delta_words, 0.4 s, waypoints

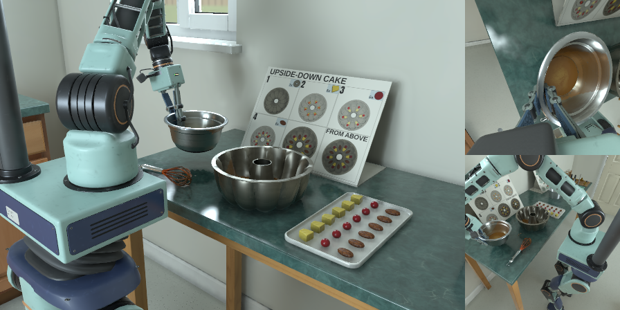R -166 372 1307, 24 95 -21, 73 -32 -61, 10. Base. Camera 473, 0 34 94, 100 0 0

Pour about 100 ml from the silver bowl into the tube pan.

R right 2 down 45 away 5 tipnear 1 tipright 2 close 10 B500500500
